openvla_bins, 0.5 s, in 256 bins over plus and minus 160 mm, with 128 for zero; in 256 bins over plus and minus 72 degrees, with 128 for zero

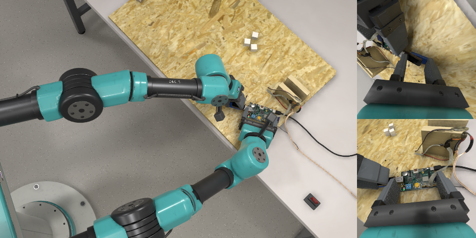R 262 -3 1302, 28 -66 70, 95 30 -10, 85. L 184 -57 1320, 48 43 77, -82 -10 57, 42. Camera 1267, 0 -33 -95

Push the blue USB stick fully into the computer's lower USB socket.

128 128 128 128 128 128 206 130 127 124 123 141 123 114
